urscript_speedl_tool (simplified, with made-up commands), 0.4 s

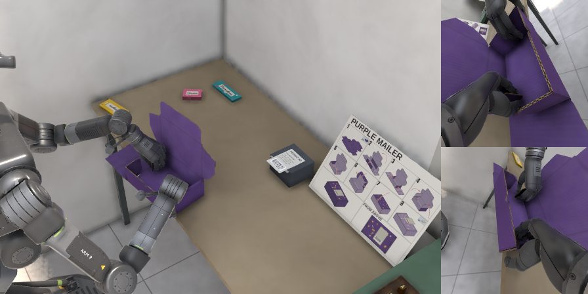R -164 1352 1199, 6 100 1, -16 0 99, 53, tips 15 14 124, 21 82 125, 4 84 125, -12 84 122, -26 88 109. L -244 1369 1407, 12 97 21, -86 0 52, 0, tips 16 -37 123, 21 -50 123, 5 -49 124, -12 -50 120, -27 -52 109. Base. Camera 2166, 0 67 74, 100 0 0

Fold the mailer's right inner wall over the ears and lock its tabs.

right: speedl(in_tool([-0.024, -0.013, 0.001, -0.03, -0.01, -0.70]), a=5)
right: rq_move(184)
right: set_thumb([-0.001, -0.008, 0.002])
right: set_index([0.000, -0.007, 0.000])
right: set_middle([0.000, -0.011, 0.001])
right: set_ring([0.001, 0.005, -0.002])
right: set_little([-0.001, 0.002, 0.002])
left: speedl(in_tool([0.000, -0.001, 0.000, 0.00, 0.00, 0.00]), a=5)
left: rq_move(255)
left: set_thumb([0.000, 0.000, 0.000])
left: set_index([0.000, 0.000, 0.000])
left: set_middle([0.000, 0.000, 0.000])
left: set_ring([0.000, 0.000, 0.000])
left: set_little([0.000, 0.000, 0.000])
set_base([0.000, 0.000, 0.000])
